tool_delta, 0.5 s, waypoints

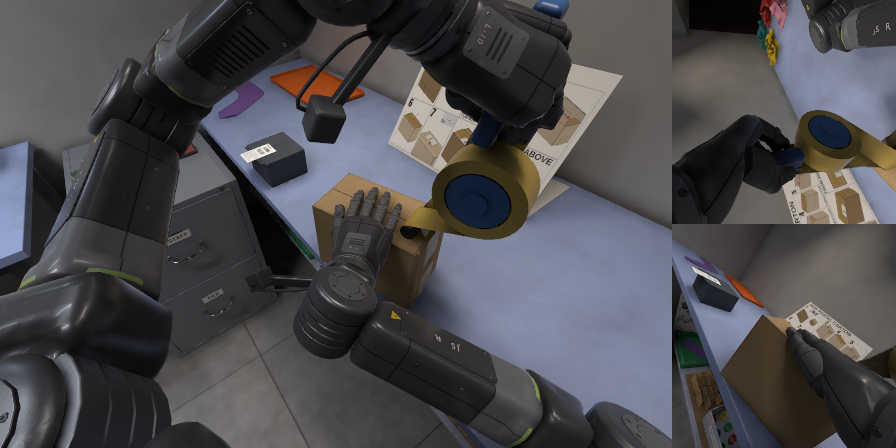R 9 419 357, 11 88 46, 23 -47 85, 29, tips 51 105 74, 26 144 96, 4 154 101, -18 146 96, -41 124 84. L 155 169 311, 37 68 64, -80 -13 59, 16, tips 13 -28 124, 23 -58 125, 5 -59 125, -12 -54 122, -28 -55 109. Base. Head 37 39. Camera 1306, -5 70 71, 100 7 0

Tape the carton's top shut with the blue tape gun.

R497494511506499499485t498499503i501494506m502490510r500498502l500498502 L501516503500500500485t508466486i497519491m500509496r501504498l502502499 B500500500 E500500
